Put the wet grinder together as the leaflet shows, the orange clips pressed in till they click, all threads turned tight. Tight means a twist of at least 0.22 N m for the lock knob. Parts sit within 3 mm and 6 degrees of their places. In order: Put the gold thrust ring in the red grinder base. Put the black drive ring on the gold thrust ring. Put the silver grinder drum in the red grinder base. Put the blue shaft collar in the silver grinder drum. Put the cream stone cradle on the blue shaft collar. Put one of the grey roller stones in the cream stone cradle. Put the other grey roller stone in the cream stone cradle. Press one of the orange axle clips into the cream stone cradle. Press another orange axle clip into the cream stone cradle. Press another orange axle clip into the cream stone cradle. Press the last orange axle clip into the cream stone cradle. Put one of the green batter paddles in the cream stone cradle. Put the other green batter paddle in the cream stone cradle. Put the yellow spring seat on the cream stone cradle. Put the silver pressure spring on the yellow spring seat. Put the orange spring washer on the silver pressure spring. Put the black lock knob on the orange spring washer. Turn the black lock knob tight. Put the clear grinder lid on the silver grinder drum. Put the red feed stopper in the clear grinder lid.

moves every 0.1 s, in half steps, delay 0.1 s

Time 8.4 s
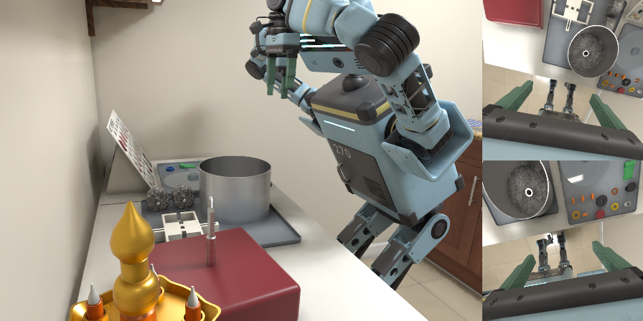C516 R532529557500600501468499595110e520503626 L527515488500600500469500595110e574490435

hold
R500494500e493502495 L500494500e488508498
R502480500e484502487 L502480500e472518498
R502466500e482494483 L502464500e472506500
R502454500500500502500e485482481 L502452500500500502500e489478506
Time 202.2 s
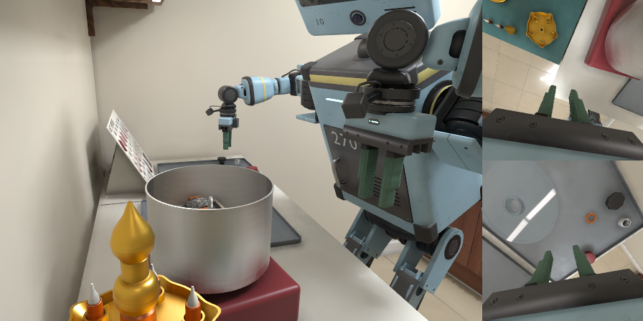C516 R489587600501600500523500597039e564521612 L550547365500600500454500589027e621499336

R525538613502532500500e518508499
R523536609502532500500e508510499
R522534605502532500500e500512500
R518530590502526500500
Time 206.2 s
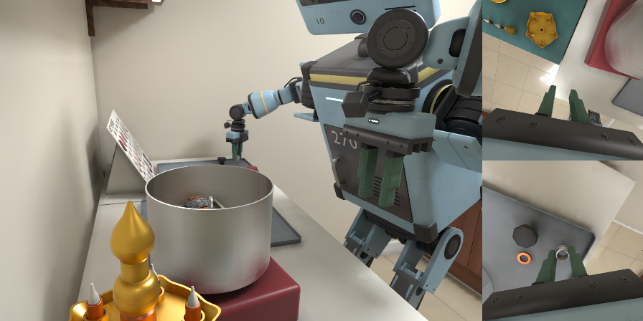C516 R499608639500600500561500579025e565527612 L550547365500600500454500589027e621499336

R479456404500488500500e510484500
R476458393498486500500e506490499
R475458389498484500500e492490501
R475458387498484500500e484490501
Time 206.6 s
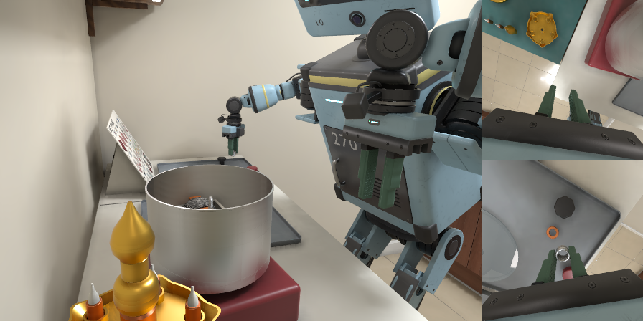C516 R494598618500600501553500585025e568523612 L550547365500600500454500589027e621500336

R475460387498484500500e476494500
R479462387498484500500e470496499
R480462385498484500500e458498499
R480462385498486500500e449498500
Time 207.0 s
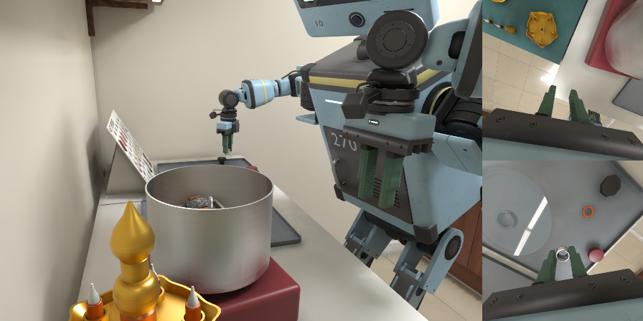C516 R488590593500600500542500591025e563521612 L550547365500600500454500589027e621500335

R482464386500486500500e440500497
R484466384500484498500e430504493
R484466384498484498500e421506488
R486462384498484500500e414504480
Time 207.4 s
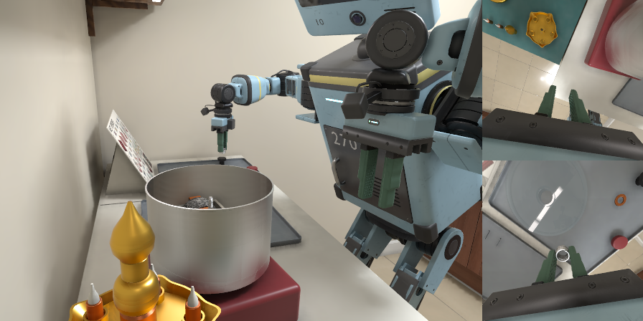C516 R484582568500600501531499595025e549521611 L550547365500600500454500589027e621500336

R490464385500486500500
R490464385500486500500
R490466385500484500500
R490466385498484500500
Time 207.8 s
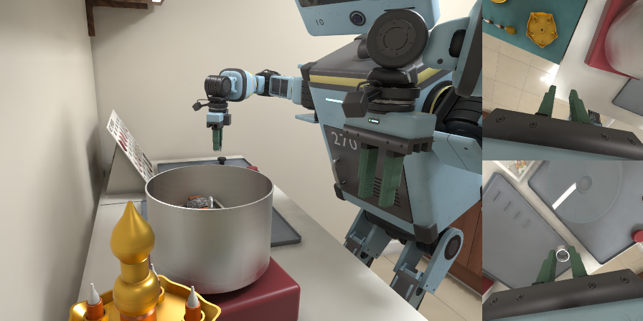C516 R481573539500600501519499598025e523522603 L550547365500600500454500589027e621500336

R492466383498486500500
R494466384500486500500
R496464384500486500500e407482412
R498464384500486500500
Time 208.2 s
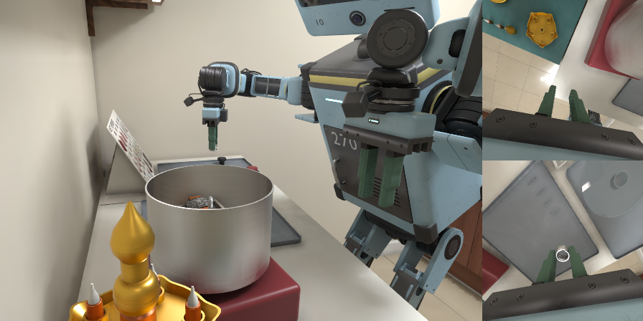C516 R479565513500600500508500600025e501520586 L550547365500600499454500589027e621499336

R500466385500484500500
R502468385500484500500
R502464385498486500500e444478390
R502464385498486500500e455474388
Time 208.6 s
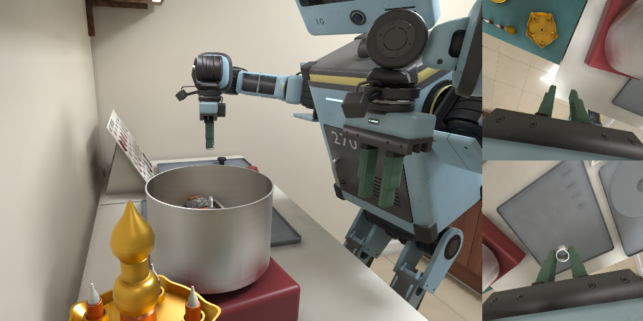C516 R479558491500600501497499600025e489517569 L550547365500600499454500589027e621499336

R502466385500484500500e465470387
R504466383500484500500
R504466383500486502500
R506466384498486502500
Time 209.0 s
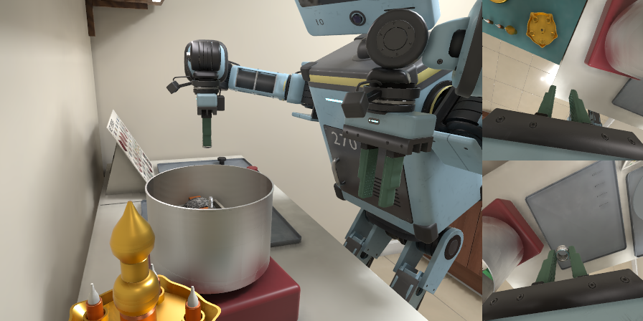C516 R479551465500600501486499599025e480511543 L550547365500600499454500589027e621500336

R508468384498484500500
R510470384500484500500
R511474382500486502500e524476384
R513486381498486502500e533482384
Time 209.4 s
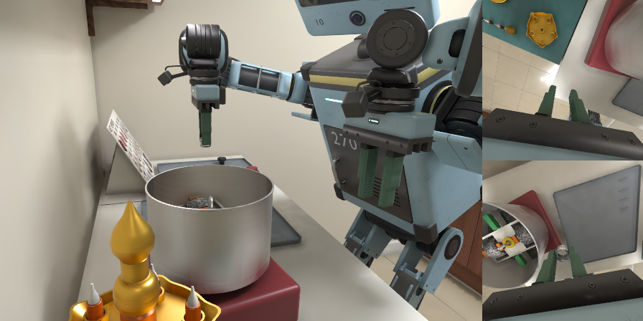C516 R481543436501600501473499596025e482505510 L550547365500600499454500589027e621499336

R514500383498484502500e540492387
R514520387500484502500e548504390
R515532393498486502500e551514397
R514538409498488502500e550518413
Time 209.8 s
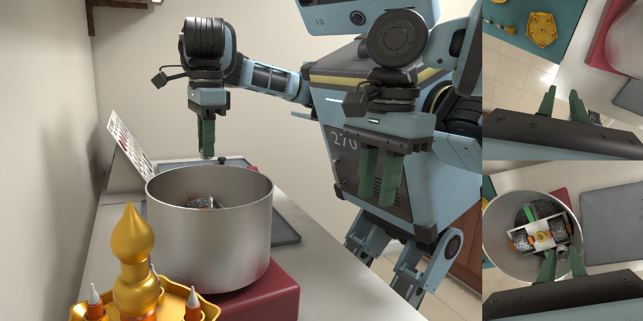C516 R484545413501600501464499593025e489504491 L550547365500600499454500589027e621499336

R509532429498490502500
R504522452498492502500
R500518474
R500506490
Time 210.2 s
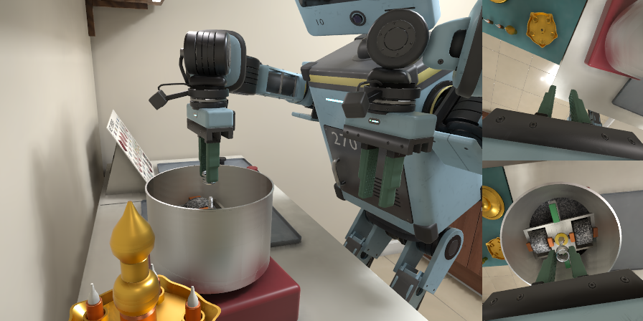C516 R486552400500600501457500590025e500508475 L550547365500600500454500589027e621500336

R500502498
hold
hold
hold
R500508500
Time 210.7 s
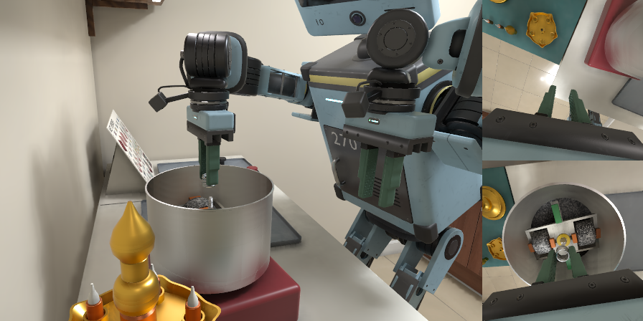C516 R486552399500600500457500590025e501508473 L550547365500600500454500589027e621500336

R502518502
R504528503
R504532503
R502540502
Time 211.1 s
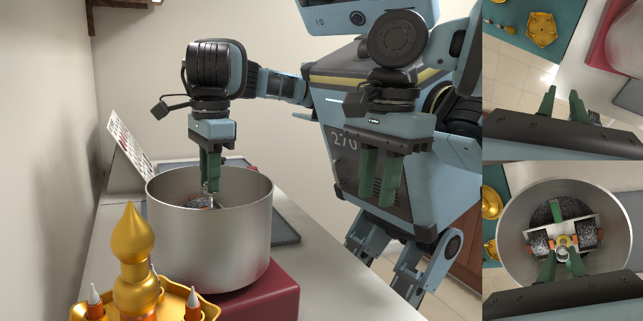C516 R487558399500600500457500590025e499511474 L550547365500600500454500589027e621500336

R500544500
R500546500
R500540500
R500528500
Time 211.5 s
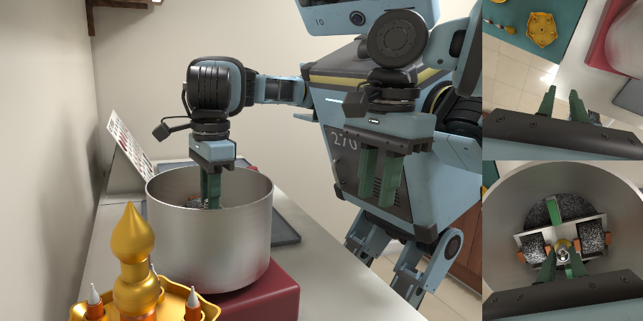C516 R487566399500600500457500590025e498516475 L550547365500600500454500589027e621500336

R500516500
hold
hold
hold
R500506500500500500511
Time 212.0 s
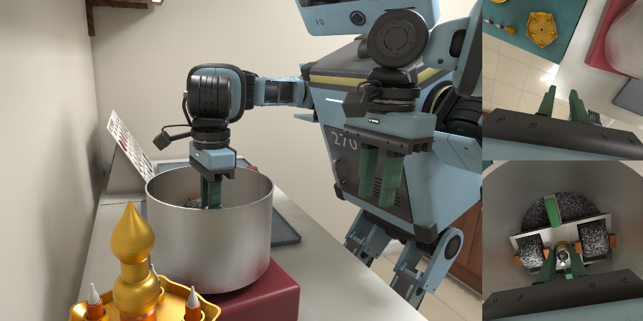C516 R487569399500600500457500590025e498518475 L550547365500600500454500589027e621500336

Re500494500
hold
hold
R500496500
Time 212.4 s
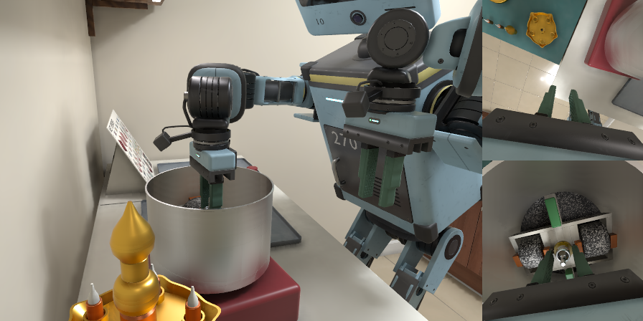C516 R487569399500600500457500590036e498517475 L550547365500600500454500589027e621499336

R500486500
R500466500
R500442500
R500428510
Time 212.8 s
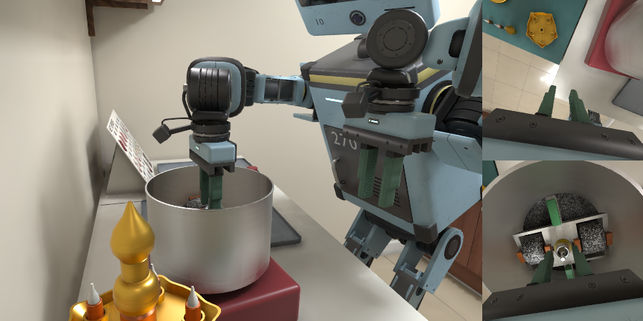C516 R487564399500600500457500590036e498515475 L550547365500600500454500589027e621499336

R500426528500502500500
R499434557500508500509
R498450587500512498500e448470583
R499466607502514498500
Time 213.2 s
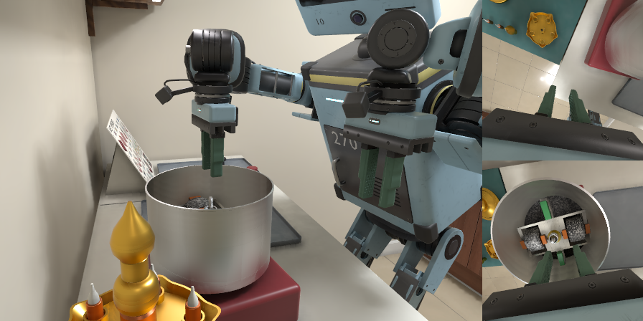C516 R487548411500600500462500592045e491506487 L550547365500600500454500589027e621499336

R500476617502514498500
R499490621500516498500
R499504623500516498500e463506618
R499516623502516498500e473510617
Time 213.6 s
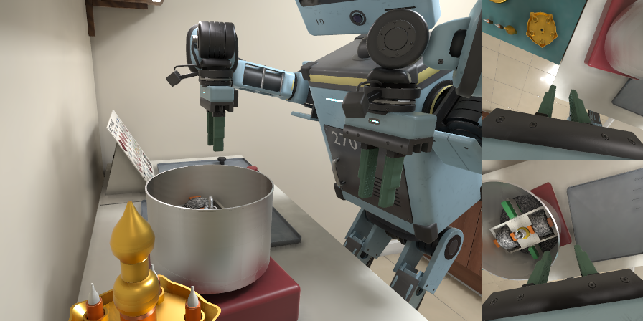C516 R487544434499600499472500596045e483505505 L550547365500600500454500589027e621499336

R499526621502516498500e483514621
R499532619500514498500e491522618
R500538617500514498500
R498542617502516498500
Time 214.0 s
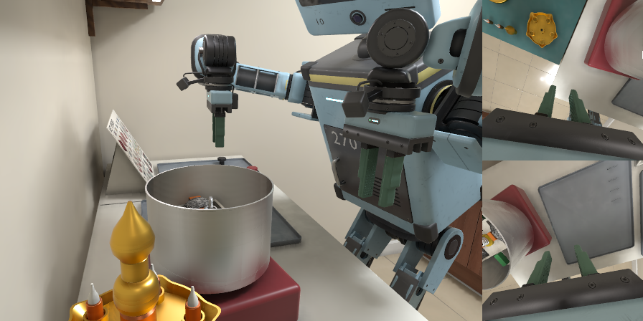C516 R487550460499600499483500598045e479508532 L550547365500600500454500589027e621499336

R498538617502516498500
R500540617500514498500
R500538615500514500500
R498538615500516500500e557516616
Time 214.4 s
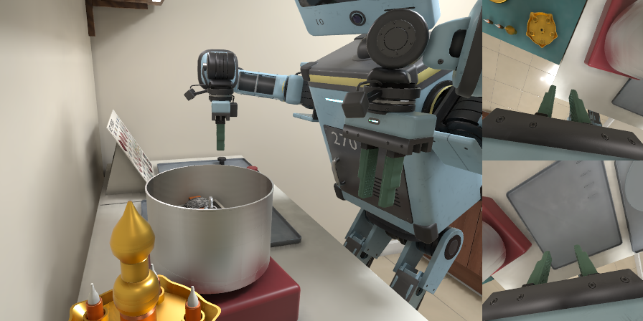C516 R487559486499600499494500600045e484515559 L550547365500600500454500589027e621500336

R498538615500516498500
R498538615502514498500
R498538615502514500500
R496538615500516500500
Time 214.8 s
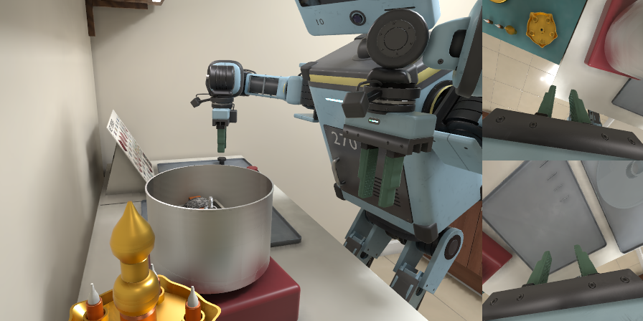C516 R487567511500600500506500600045e499520584 L550547365500600500454500589027e621499336

R498538615500516500500
R498538615500514500500
R496538613500514500500
R496538615502516500500e602498546
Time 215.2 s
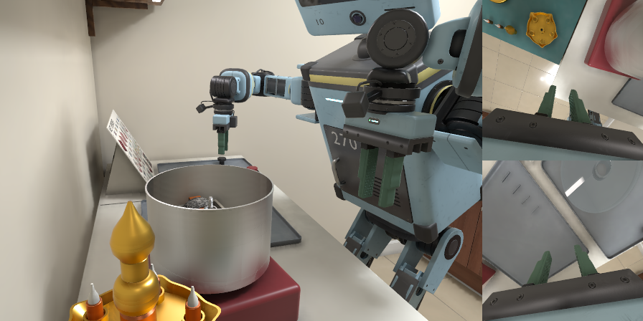C516 R487576537500600499517501599045e522521602 L550547365500600500454500589027e621499336

R496538615502516500500e596502535
R496538615500514500500e589500526
R496538615500514502500e582492519
R498538615502516502500e567496511
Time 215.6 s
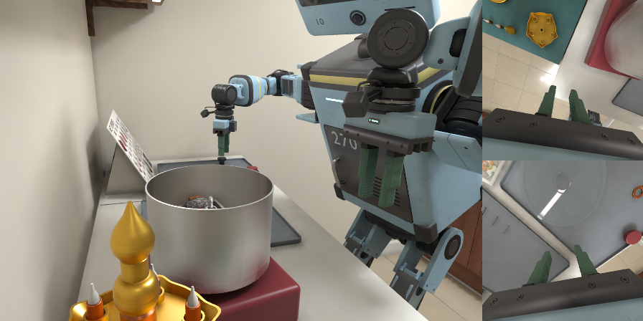C516 R486585566500600499530501596045e548521611 L550547365500600500454500589027e621499336

R498538617502516500500e556496507
R496538615500514500500e546498505
R496538615500514500500e534500503
R496536615502516500500e522500501
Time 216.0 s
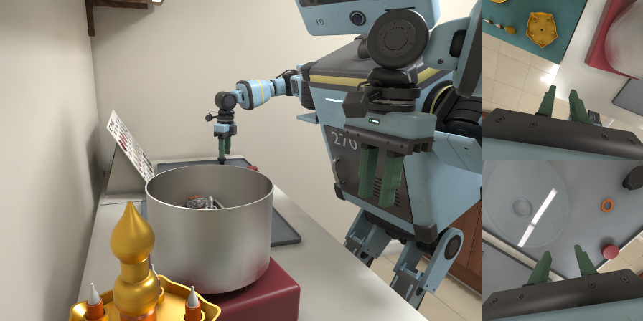C516 R486592588500600499539501592045e557520612 L550547365500600500454500589027e621500336

R498536613502516500500e512504500
R498534603502514500500e502506500
R498528587502510502500e500506500
R498520566502508502500e496504499
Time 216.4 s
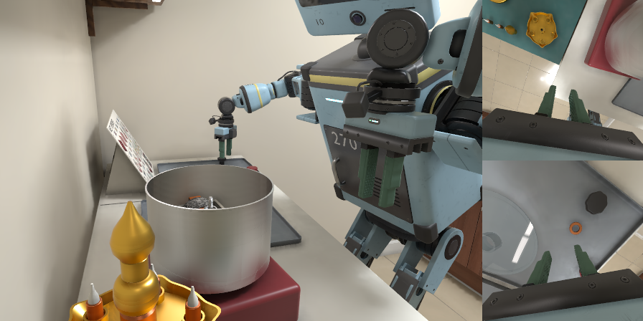C516 R486601614500600500549500587045e559521612 L550547365500600500454500589027e621499336

R499514542500506500500e496504499
R499506522e492506501
R499502508
R500502502502500500500
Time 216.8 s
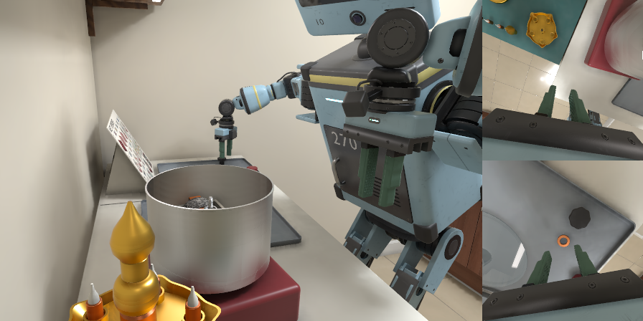C516 R486603620500600499552501586045e559522612 L550547365500600500454500589027e621499336

hold
hold
hold
R500508500
R500518500
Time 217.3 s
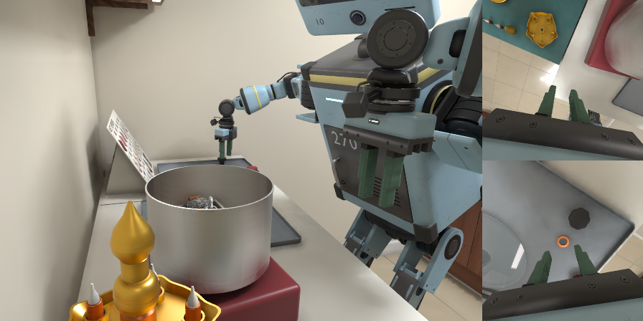C516 R486603620500600500552500586045e559522612 L550547365500600500454500589027e621499336

R498532502
R497544504
R497546504
R500540502
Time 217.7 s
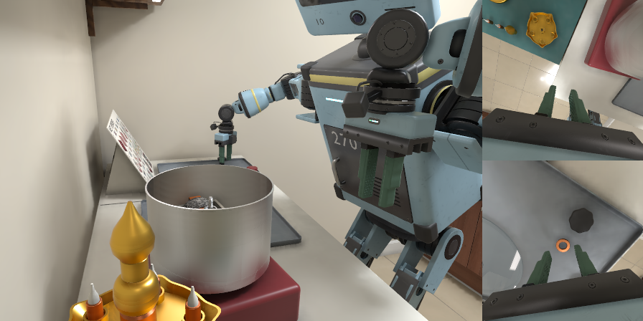C516 R486611621500600500552500586045e555524612 L550547365500600500454500589027e621499336

R500528500
R500518500
R500510498
hold
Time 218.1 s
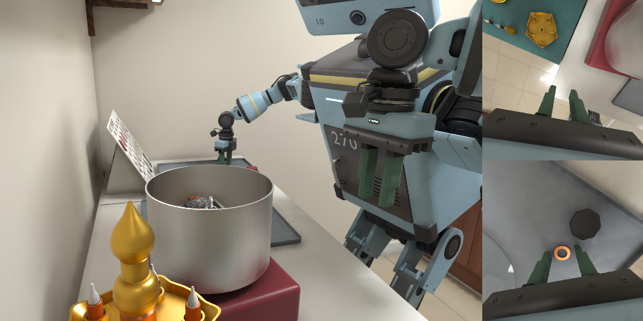C516 R486616621500600500552500586045e553524612 L550547365500600500454500589027e621499336

hold
R500500500500500500460
R500500500500502500460
R500500500500500500460
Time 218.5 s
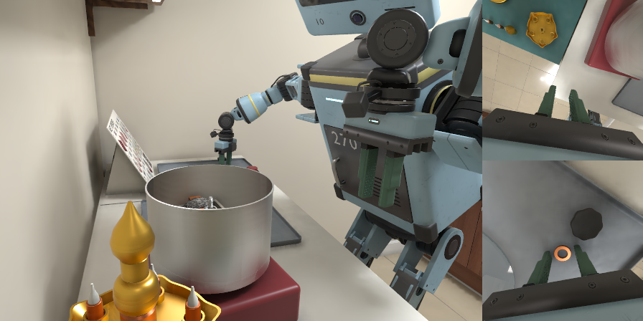C516 R486617621499600500552500586036e553524612 L550547365500600500454500589027e621499336

R500500500500500500469
hold
hold
R500488500
R500476498e510500502
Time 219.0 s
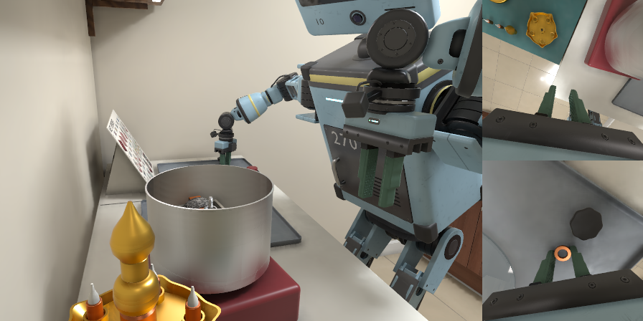C516 R486617621500600500552500585030e553524612 L550547365500600500454500589027e621499336

R501460482500498500500e522496501
R501450458500494500500e524492502
R502450425500490498500e518488501
R500456399498488498500e506488501
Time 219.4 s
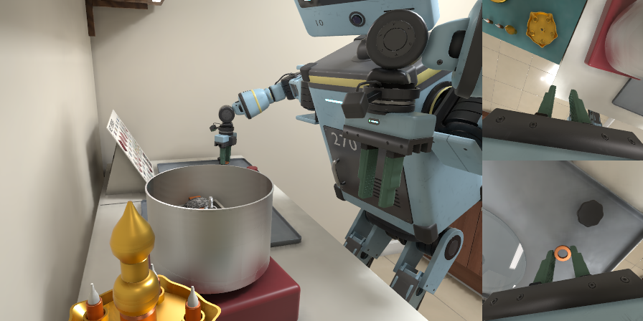C516 R486607614499600501550500587030e557523612 L550547365500600500454500589027e621500336

R502460387498486500500e500492500
R500458383498484500500e492492501
R503458381498484498500e476498498
R500456383498486500500e468500497
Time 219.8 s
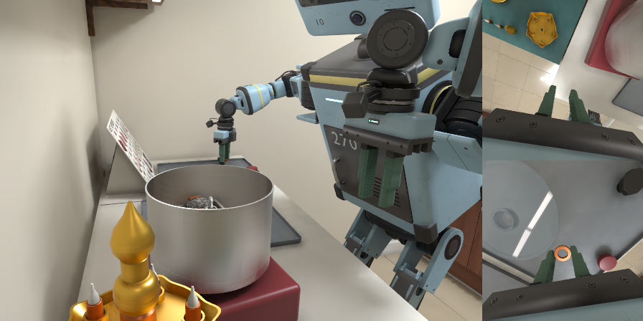C516 R486597586500600500538500592030e555521612 L550547365500600500454500589027e621499336

R502460383500486500500e458502495
R502458383500484500500e445504491
R502458383498484498500e433508487
R502458383498486498500
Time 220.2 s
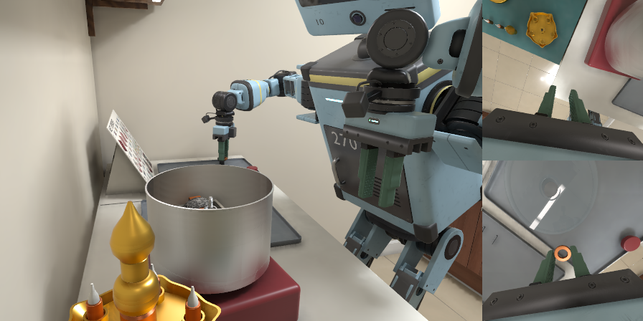C516 R486588560500600500527500596030e543522610 L550547365500600500454500589027e621500336

R500458383498486500500
R502458383500486500500
R502458385500484500500
R502460385498484500500
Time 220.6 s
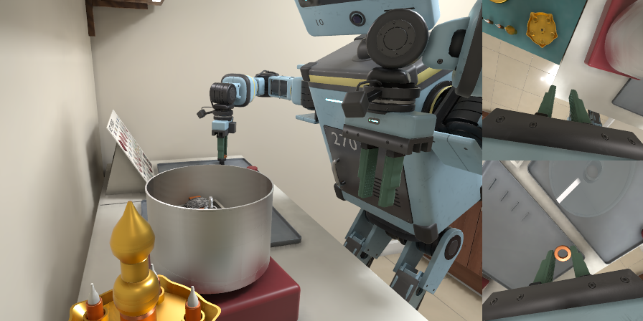C516 R486578534499600501516500599030e522522602 L550547365500600499454500589027e621500336

R500460385498486498500
R502458383500486498500e396486417
R502458383500486500500e404476404
R502458385500484500500
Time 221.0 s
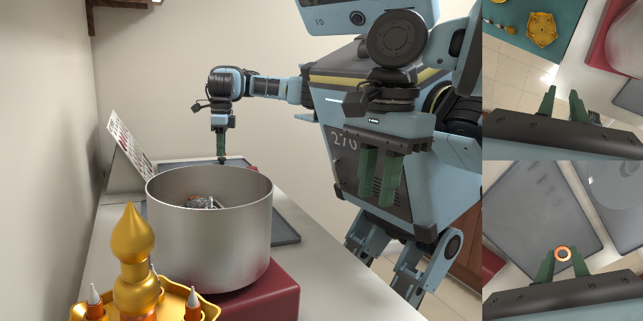C516 R486569508500600500506500600030e499519584 L550547365500600499454500589027e621499336

R500460385500484500500
R500458385498486502500
R502458385498486500500
R502458383500484500500e458470380
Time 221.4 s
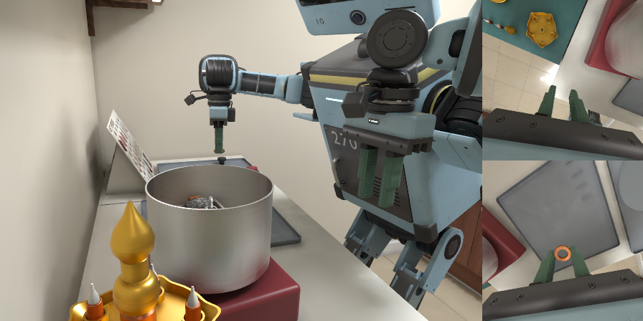C516 R485561486500600500496500600030e487516566 L550547365500600500454500589027e621499336

R500458383500484502500e470466380
R500458383500486502500e482468384
R502458383498486500500
R500460383498484500500
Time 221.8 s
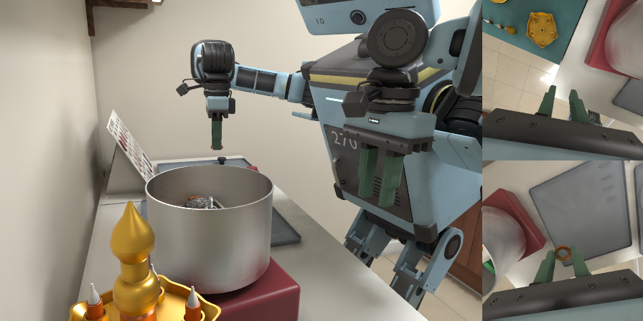C516 R485550457500600500483500599030e479508532 L550547365500600499454500589027e621499336

R500464383500484502500
R501470381500486502500
R499484378498486502500e529486383
R499498378498484502500e538490385
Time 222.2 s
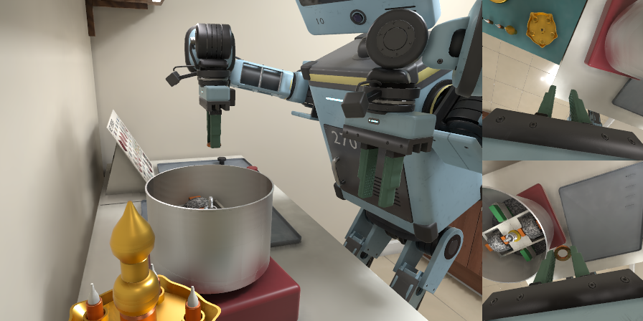C516 R486544434500600500473500596030e482505512 L550547365500600499454500589027e621499336

R498516382498484502500e546500388
R498526386498486502500
R497540404500488502500
R497538427500490502500
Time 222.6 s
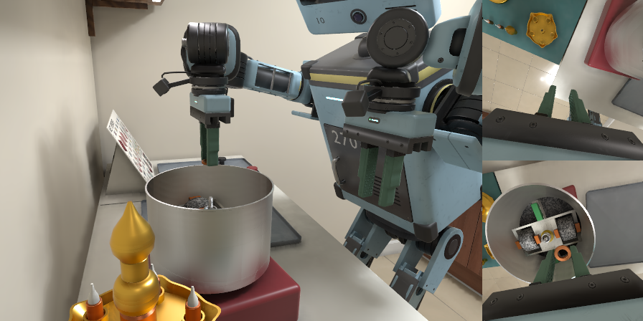C516 R486548408501600500462500593030e492505486 L550547365500600500454500589027e621499336

R498526451498494502500
R496516473498496502500
R498508489
R498504498
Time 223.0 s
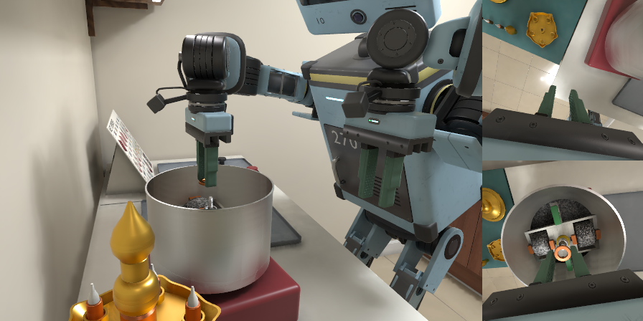C516 R485553399500600500458500591030e501508474 L550547365500600500454500589027e621499336

hold
hold
hold
R502508500
R504520501
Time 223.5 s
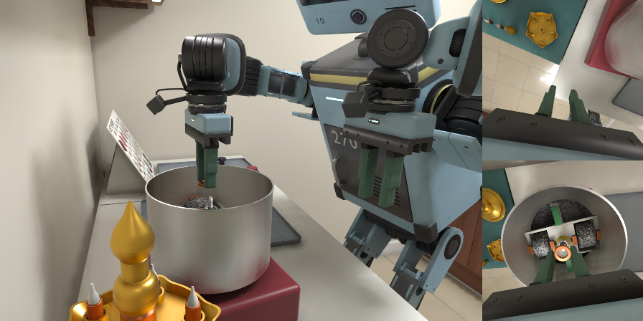C516 R485554399500600500458500591030e501508474 L550547365500600500454500589027e621499336

R506528503502500500500
R506532503
R504536501
R502538500
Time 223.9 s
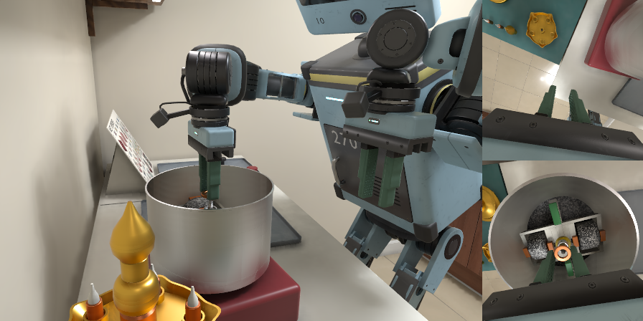C516 R487560399500600501458499591030e499511474 L550547365500600500454500589027e621499336

R502530500
R500520500
hold
hold
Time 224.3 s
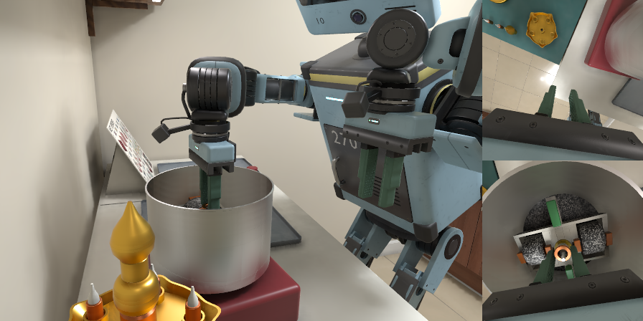C516 R487566399500600500458500591030e499515475 L550547365500600500454500589027e621499336

hold
R500502500500500500511
hold
hold
hold
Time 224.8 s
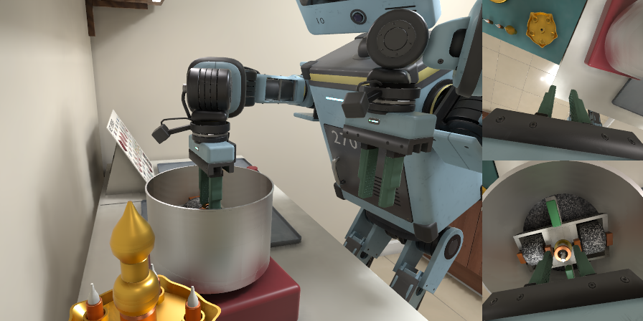C516 R487566399500600500458500591041e498515475 L550547365500600500454500589027e621499336

R500498500
R500488500
R500474502
R499452504e502466500
R500434512500500500514
